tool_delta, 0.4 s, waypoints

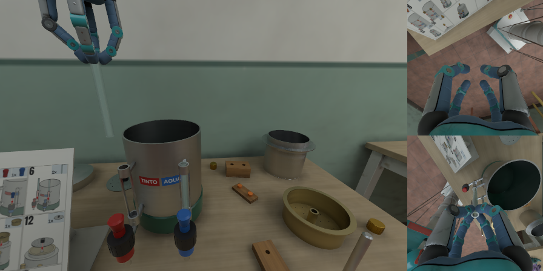R -165 -31 256, 0 100 -1, 91 0 41, 7, tips 0 -10 122, 10 0 122, 0 11 122, -11 0 122. L -445 65 -34, 1 100 0, 91 -1 42, 30, tips 0 22 123, 22 0 123, 0 -22 123, -22 0 123. Base. Camera 397, 0 35 93, 100 0 0

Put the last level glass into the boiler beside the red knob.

R499507500500501588493t500526479i464500466m500464467r537500466 L501500499500500502501t500500500i500500500m500500500r500500500 B500500500
